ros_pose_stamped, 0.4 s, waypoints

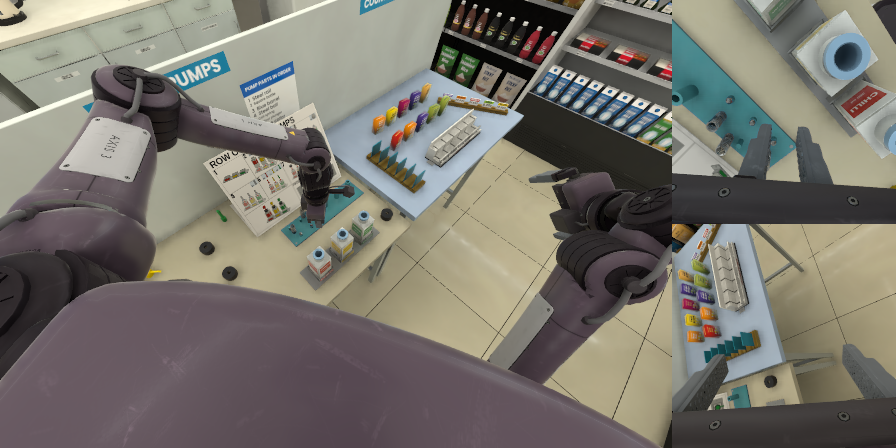R 495 -290 1191, 64 0 -77, -58 -65 -49, 110. L 476 192 922, 0 0 -100, -97 -25 0, 23. Base. Camera 120 21 1579, 47 16 -87, 31 -95 0
right_pose: {position: {x: 0.4950, y: -0.2895, z: 1.1911}, orientation: {x: -0.854, y: 0.392, z: -0.311, w: 0.143}}
right_gripper: {position: 0.1100}
left_pose: {position: {x: 0.4764, y: 0.1920, z: 0.9224}, orientation: {x: 0.790, y: -0.614, z: -0.002, w: 0.002}}
left_gripper: {position: 0.0235}
base: {forward: 0.0000, left: 0.0000, turn_left: 0.000}

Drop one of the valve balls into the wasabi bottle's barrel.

right_pose: {position: {x: 0.4941, y: -0.2895, z: 1.1915}, orientation: {x: -0.854, y: 0.391, z: -0.311, w: 0.143}}
left_pose: {position: {x: 0.5583, y: 0.2196, z: 0.8418}, orientation: {x: 0.870, y: -0.494, z: -0.002, w: -0.001}}
